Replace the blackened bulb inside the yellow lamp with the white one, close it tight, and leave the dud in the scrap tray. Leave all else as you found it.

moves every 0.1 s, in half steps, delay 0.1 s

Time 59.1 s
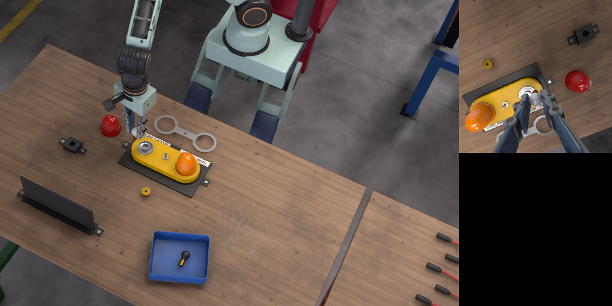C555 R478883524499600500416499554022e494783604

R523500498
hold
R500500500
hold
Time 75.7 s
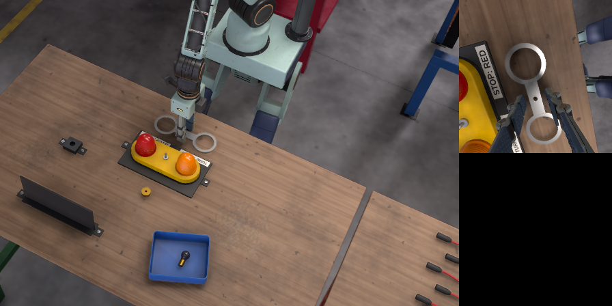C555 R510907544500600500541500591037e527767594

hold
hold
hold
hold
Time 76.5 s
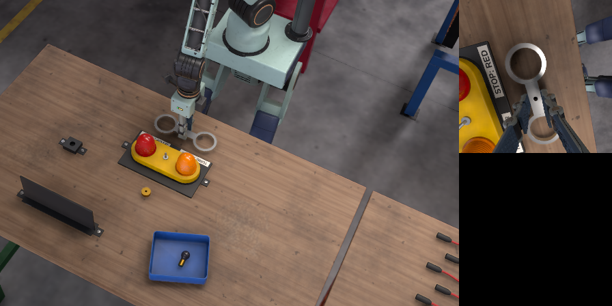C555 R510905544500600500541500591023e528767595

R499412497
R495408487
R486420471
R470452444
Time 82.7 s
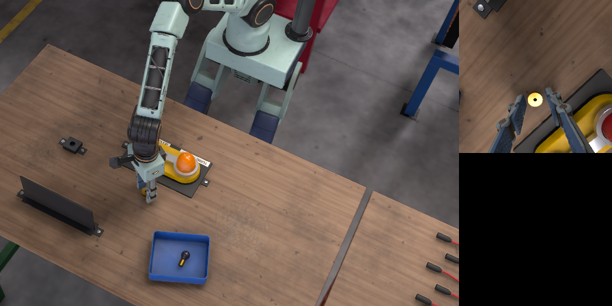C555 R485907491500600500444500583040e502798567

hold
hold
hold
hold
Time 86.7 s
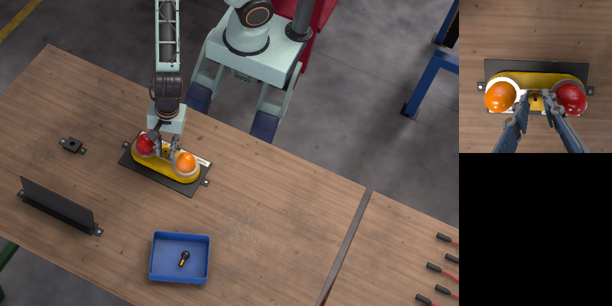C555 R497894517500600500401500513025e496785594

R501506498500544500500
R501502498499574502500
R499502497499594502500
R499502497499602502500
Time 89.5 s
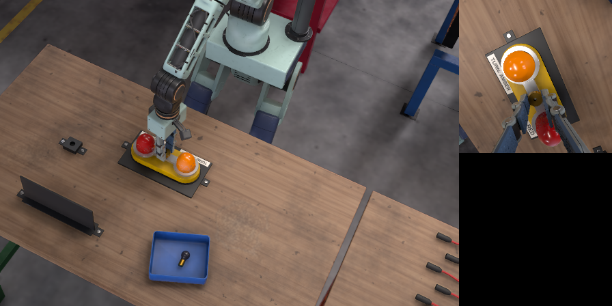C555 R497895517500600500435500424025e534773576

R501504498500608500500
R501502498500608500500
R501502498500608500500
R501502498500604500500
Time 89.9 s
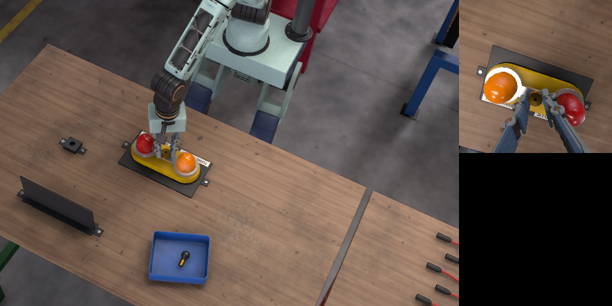C555 R497895517500600500400500495025e539774574

R501502498500580500500
R501504498502554501511
R501502498502528501500
R500502500500510500500
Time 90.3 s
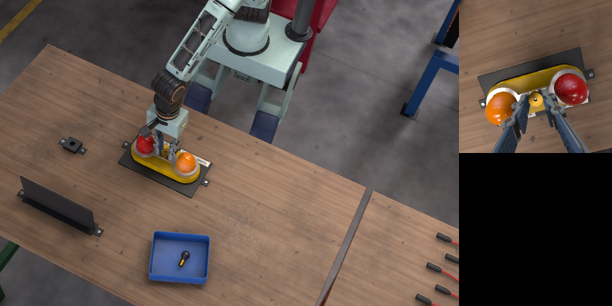C555 R497895516500600500411500546030e543775571

hold
R500500500
R501498498
R500496500
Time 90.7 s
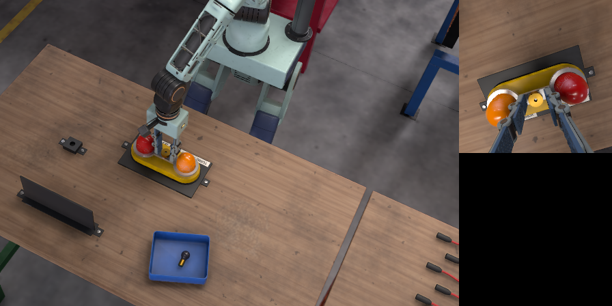C555 R497895516500600500412500547037e543775571

hold
hold
hold
R500500500500482500500
R500500500500460500500
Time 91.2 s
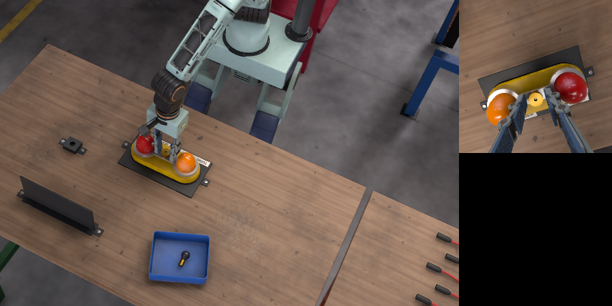C555 R497895516500600500412500547037e544775571

R500500500500434500500
R500500500500410500500
R500500500500398500500
R500500500501396498500
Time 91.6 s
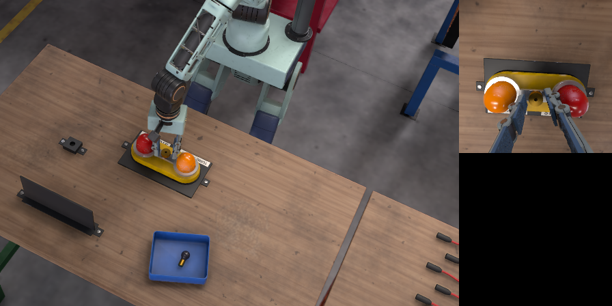C555 R497895516500600500400500501037e541774573

R500500500501396498500
R498500499500396500500
R500500500500396500500
R500500500498394499500
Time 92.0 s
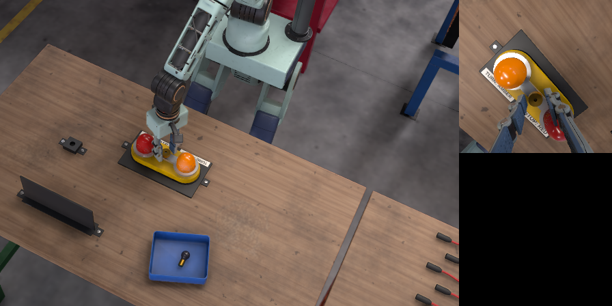C555 R497895516500600500428500430037e536773575

R499500502499394497500
R499500502500396500500
R500502500500396500500
R501500498500396500500
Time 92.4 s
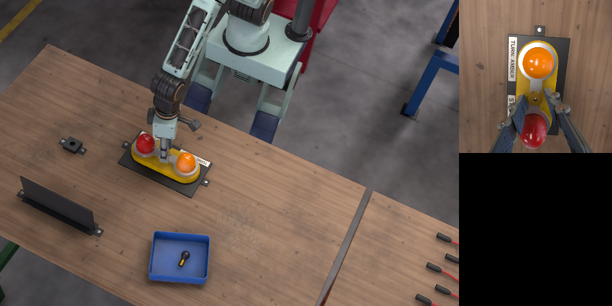C555 R497895516500600500500500400037e532773578

R500500500500396500500
R500500500501396498500
R500500500501396498500
R500500500498394499500
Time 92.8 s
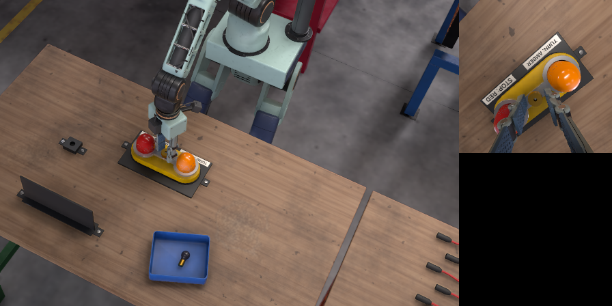C555 R497895516500600500571500430037e527773580

R500500500498394499500
R500500500500396500500
R500500500500396500500e469506513
R500500500500396500500
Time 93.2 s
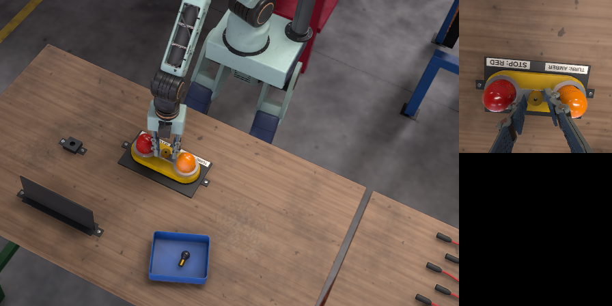C555 R497895516500600500600500501037e522774582

R499500502500398500500
R501500498500396500500
R500500500498396499500
R500500500499396497500
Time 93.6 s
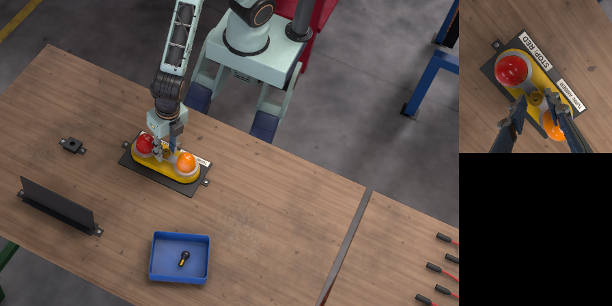C555 R497895516499600500569500573037e516775585

R500500500501394498500
R500500500500396500500
R500502500500396500500
R500500500498396499500
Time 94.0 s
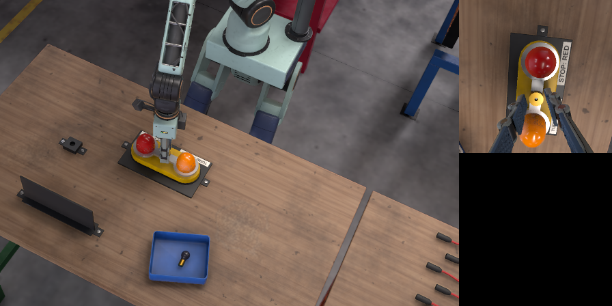C555 R497895516500600501496499600037e510777588

R500500500498396499500
R499500502500398500500
R500500500500398500500
R500500500498402499500
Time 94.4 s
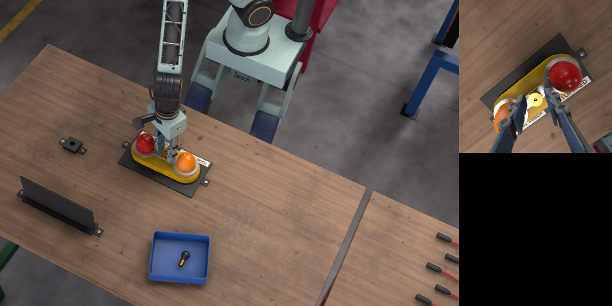C555 R497895517500600501427499568037e504780591

R500500500498424499500
R500500500500450500500e471520511
R500500500500474500500
hold
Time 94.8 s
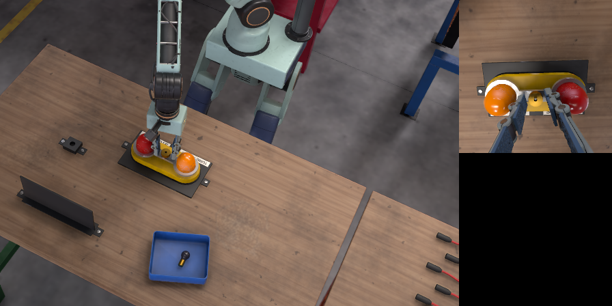C555 R497895516500600500401500516037e497784593

hold
R501502498500502500475
hold
R500500500
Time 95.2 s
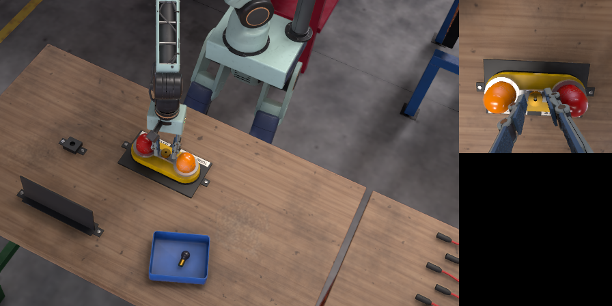C555 R497895516500600500401500512036e496785594

hold
hold
hold
hold
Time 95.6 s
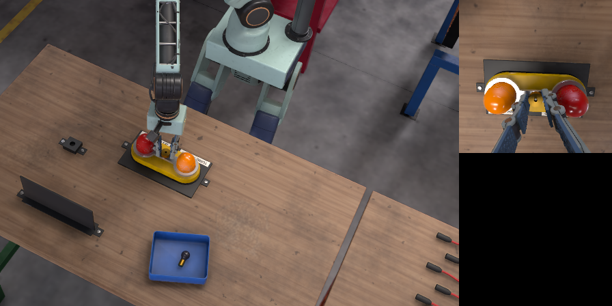C555 R497895516500600500401500513026e496785594

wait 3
R499498502
hold
hold
R499498502500518500500
R499498502500540500500
R501498503500566500500
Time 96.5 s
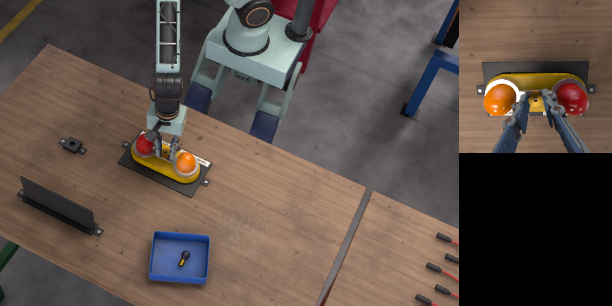C555 R497895516500600500402500522026e497784594

R501498503500590500500
R501500503500602500500
R501500503500604500500
R501500503501606498500
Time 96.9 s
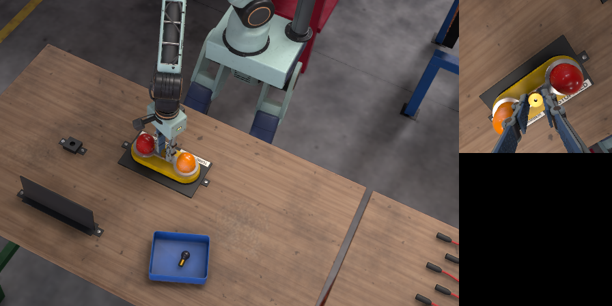C555 R497895516500600500437500578026e503780591

R502500501503606499500
R502500501503606499500
R502500501502604501500
R502500501502604501500
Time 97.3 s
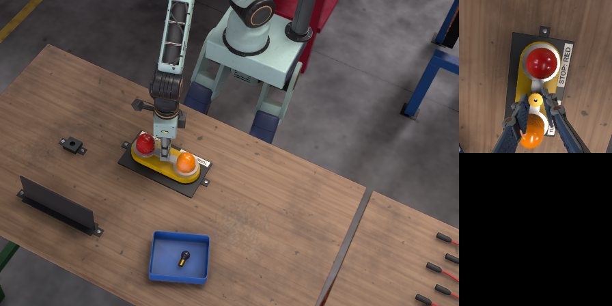C555 R497895517500600500512500599026e510777588

R502500501503604499500e521494487
R500500500503604499500
R501500498503606499500
R501500498503606499500
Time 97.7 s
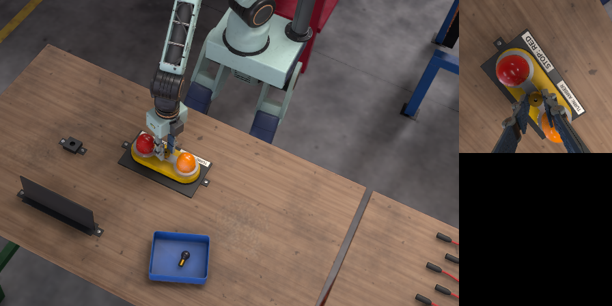C555 R497895517500600499579501561026e516775586

R501500498501604498500
R501500498501604498500
R499500497501604498500
R498500499501604498500
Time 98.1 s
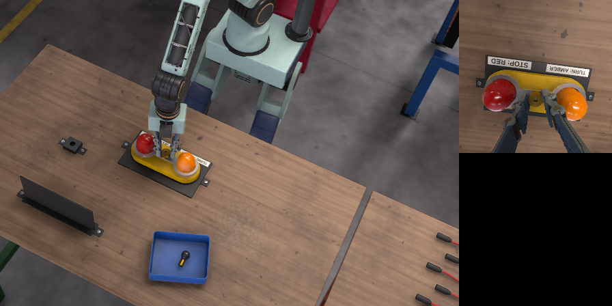C555 R497895517499600500599501487026e522774583

R498500499501606498500
R498500499500604500500
R498500499500604500500
R498500499500606500500
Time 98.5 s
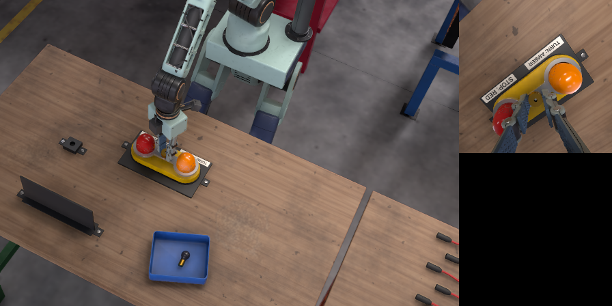C555 R497895517500600500560500420026e527773580

R497500501500604500500
R497500501500604500500e513500492
R497500501500604500500
R497500501502604501500
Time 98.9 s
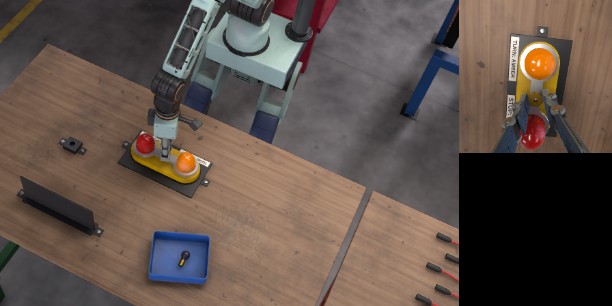C555 R497895516500600500485500401026e531773578

R497500501502606501500
R497500501502604501500
R499500502502604501500
R499500502502604501500
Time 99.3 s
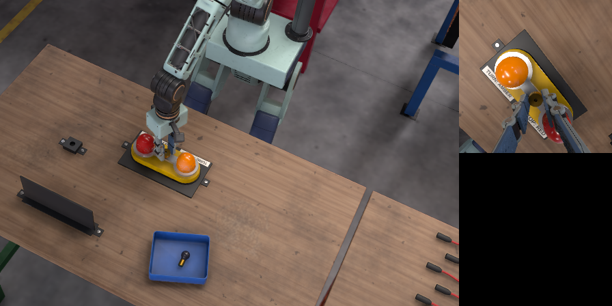C555 R497895516501600500419500442026e535773576

R499500502502604501500
R499500502502602501500
R499500502502598501500
R499500502502578501500
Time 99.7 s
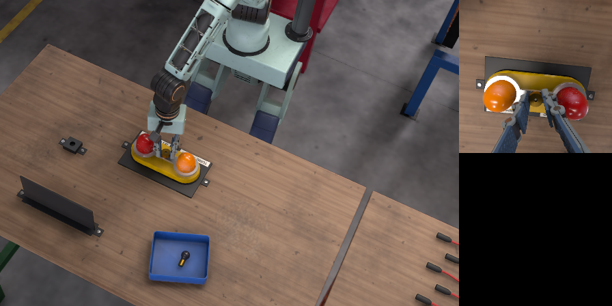C555 R497895516500600499401500516026e541774573

R499500502502552501511
R501500503503526499500
hold
hold
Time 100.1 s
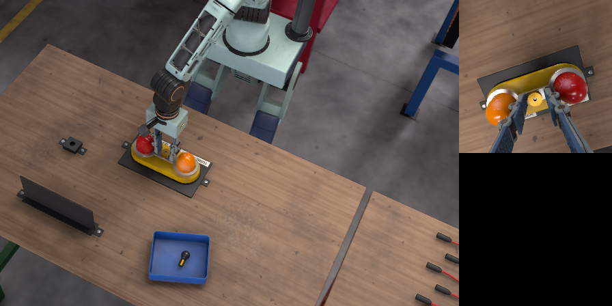C555 R497895517501600500412500548037e543775571

hold
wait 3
R501502498
hold
hold
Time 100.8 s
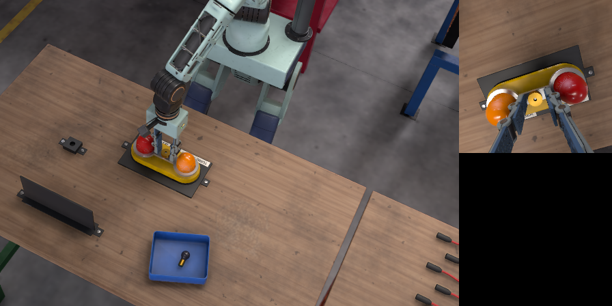C555 R497895517500600500412500547037e544775571

hold
R500500500500484500500
R500500500500462500500
R500500500500434500500
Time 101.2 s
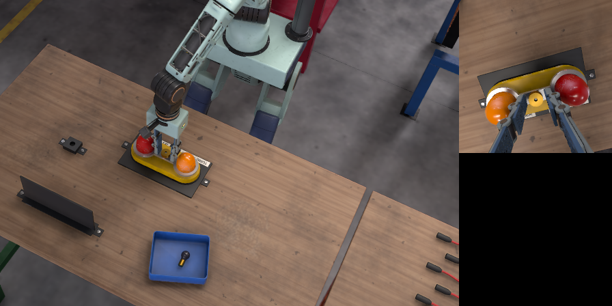C555 R497895516500600501408500539037e543775571

R497500501500410500500
R498500499498398499500
R500498500498396499500
R502500501500396500500
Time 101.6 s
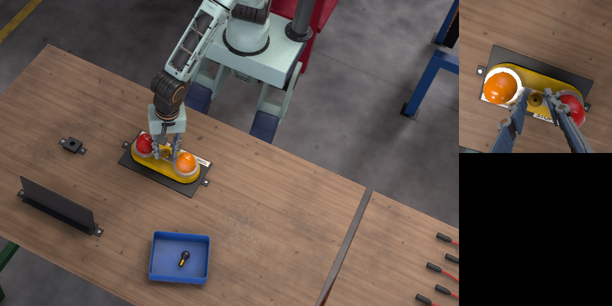C555 R497895516500600500404500472037e539774573

R500500500500396500500
R500500500501394498500
R500500500501396498500
R500500500498396499500
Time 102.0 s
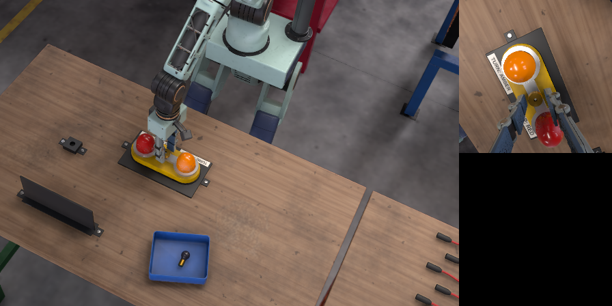C555 R497895516500600501452501412037e535773576

R500500500498396499500
R499500502500396500500
R500500500500396500500
R500500500500396500500
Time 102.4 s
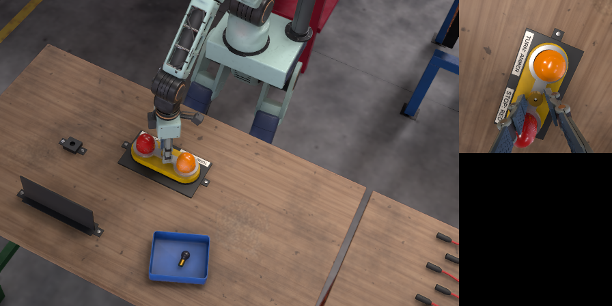C555 R497895517500600500529500404037e530773578

R500500500500396500500
R500500500501396498500
R500500500501396498500
R500500500498396499500
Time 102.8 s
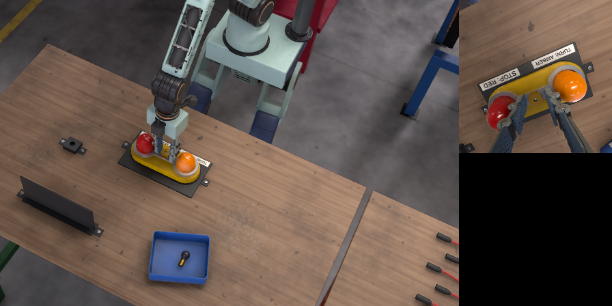C555 R497895517500600501589500454037e526773580

R500500500498396499500
R500500500500396500500e471506514
R500500500500398500500
R500500500500396500500
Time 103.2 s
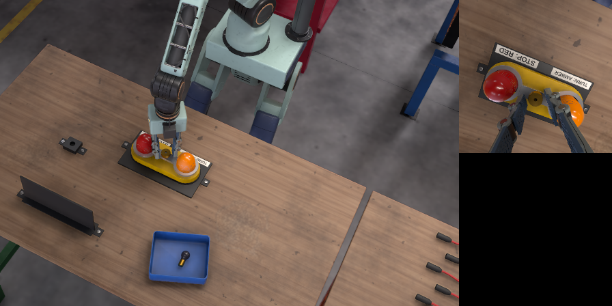C555 R497895516500600500595500531037e520774583

R500500500500396500500
R500500500500396500500
R500500500501396498500
R500500500501396498500
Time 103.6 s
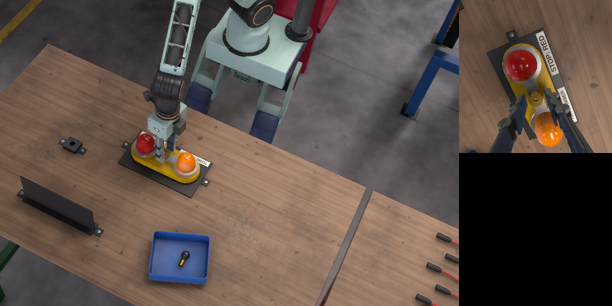C555 R497895517500600500544500590037e515775586

R500500500498396499500
R500500500498394499500
R500500500498394499500
R500500500500396500500
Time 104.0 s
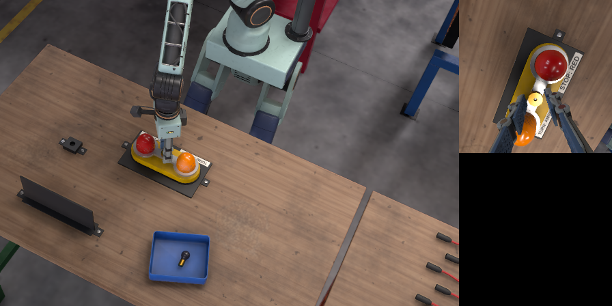C555 R497895517500600500467500595037e509778589

R500500500500396500500
R500500500498396499500
R500500500498404499500e463522516
R500500500500424500500
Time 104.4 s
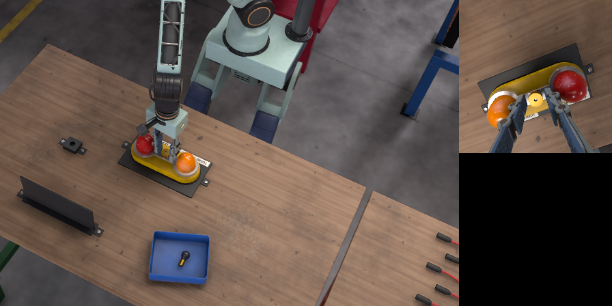C555 R497895517500600500410500544037e502781591

R500500500500448500500e472518510
R500500500500474500500
hold
hold
